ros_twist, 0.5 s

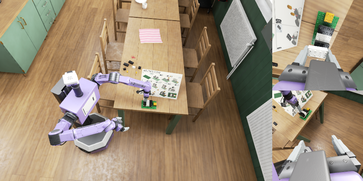R 505 -71 1091, 31 57 -76, 88 -48 0, 94. L 540 363 870, 0 0 -100, 41 -91 0, 62. Base. Camera 772 -557 2431, -19 51 -84, 91 40 4

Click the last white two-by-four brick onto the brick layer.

right_twist: {linear: {x: 0.000, y: 0.000, z: 0.000}, angular: {x: 0.00, y: 0.00, z: 0.00}}
right_gripper: {position: 0.094}
left_twist: {linear: {x: 0.033, y: -0.003, z: -0.043}, angular: {x: 0.00, y: 0.01, z: -0.07}}
left_gripper: {position: 0.052}
cmd_vel: {linear: {x: 0.000, y: 0.000}, angular: {z: 0.000}}
